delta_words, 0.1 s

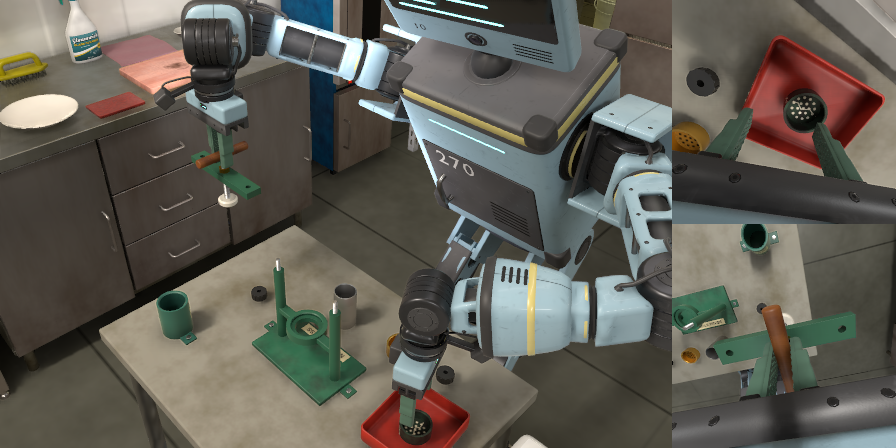R -196 562 943, 0 100 1, -68 -1 73, 16. L 129 807 621, 1 100 -1, -45 0 -89, 68. Base. Camera 857, 0 60 80, 100 0 0

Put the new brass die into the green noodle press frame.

R up 1 close 15 L up 4 away 47 tipaway 0 B500500500
